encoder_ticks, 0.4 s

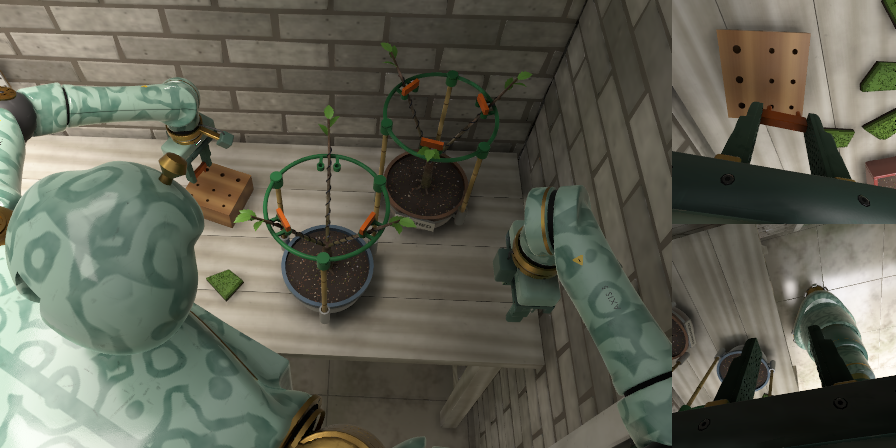R joints 112 66 -105 115 -116 110 -105, 390 -320 416, 0 0 -100, -88 -47 0, 46. L joints 69 52 -94 82 100 -78 -36, 466 352 159, 1 0 -100, -100 2 -1, 41. Torso joints 493. Base. Camera -48 -284 1218, 44 26 -86, 51 -86 0
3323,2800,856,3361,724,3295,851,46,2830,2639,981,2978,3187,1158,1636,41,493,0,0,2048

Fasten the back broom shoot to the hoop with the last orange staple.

3324,2800,856,3361,724,3296,850,46,2952,2611,964,3099,3274,1022,1667,31,493,0,0,2048
